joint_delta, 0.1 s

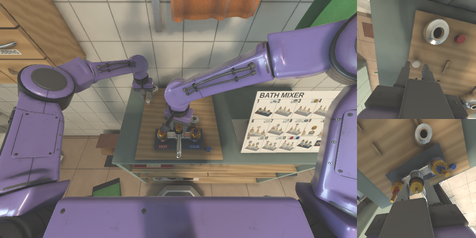R joints 137 5 48 110 -29 -59 105, 393 -2 135, 0 0 -100, -33 -94 0, 42. L joints 106 17 43 62 -32 -75 51, 628 177 63, 0 0 -100, 1 -100 0, 34. Torso joints 687. Base. Head 0 57. Camera 120 0 629, 54 0 -84, 0 -100 0

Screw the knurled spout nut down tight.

R416565573498406410171500 L500500500500500499500500 B500500500
